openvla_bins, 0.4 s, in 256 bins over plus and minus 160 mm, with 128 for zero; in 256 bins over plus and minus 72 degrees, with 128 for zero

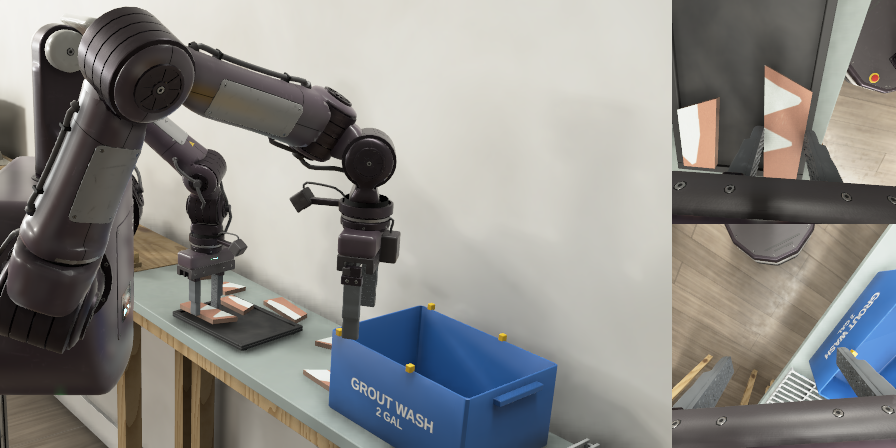R 31 117 1155, -5 96 27, 22 -25 94, 110. L -263 165 1770, -6 96 27, -68 16 -72, 41. Base. Camera 695, 5 -96 -27

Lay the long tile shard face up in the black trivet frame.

128 128 128 128 128 128 255 128 136 130 128 128 128 74 128 128 128
